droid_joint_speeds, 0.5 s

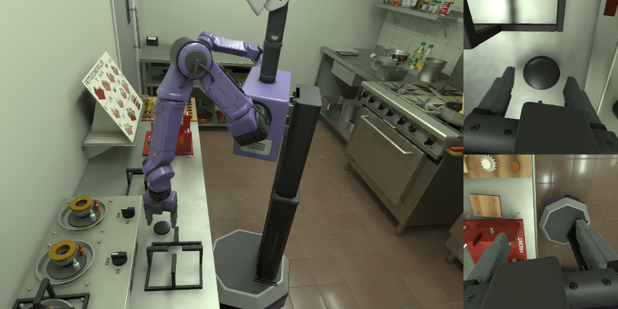R joints 155 84 42 124 60 125 -125, 386 -349 247, 0 0 -100, -87 -50 0, 94. L joints 148 16 -32 132 23 -15 47, 304 423 40, 0 0 -100, 99 11 0, 70. Torso joints 794. Base. Camera 8 1049 771, 11 -83 -55, -98 -19 9

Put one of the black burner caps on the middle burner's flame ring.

[0.00, 0.00, 0.00, 0.00, 0.00, 0.00, 0.00, 0.00, -0.10, 0.08, 0.05, -0.05, -0.02, 0.09, -0.03, 0.25, 0.000, 0.000, 0.000, 0.000]
